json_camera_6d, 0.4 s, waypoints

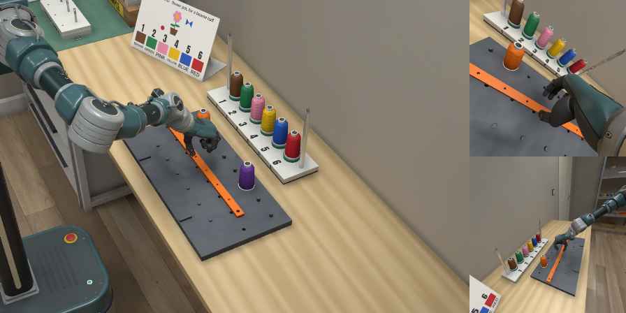R -97 -20 1911, -3 74 67, 87 -31 38, 32, tips 15 23 124, 24 70 125, 6 70 126, -10 41 66, -21 39 59. Base. Camera 2140, 2 -75 -67
{"arm": {"position": [-0.097, -0.020, 1.911], "rotation": [-0.491, -0.597, 0.635, 0.871, -0.310, 0.382], "gripper": 0.032, "thumb": [0.015, 0.023, 0.124], "index": [0.024, 0.070, 0.125], "middle": [0.006, 0.070, 0.126], "ring": [-0.010, 0.041, 0.066], "little": [-0.021, 0.039, 0.059]}, "base": [0.000, 0.000, 0.000]}

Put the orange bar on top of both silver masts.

{"arm": {"position": [-0.097, 0.015, 1.942], "rotation": [-0.490, -0.597, 0.635, 0.871, -0.310, 0.382], "gripper": 0.032, "thumb": [0.015, 0.023, 0.124], "index": [0.024, 0.070, 0.125], "middle": [0.006, 0.070, 0.126], "ring": [-0.010, 0.041, 0.066], "little": [-0.021, 0.039, 0.059]}, "base": [0.000, 0.000, 0.000]}
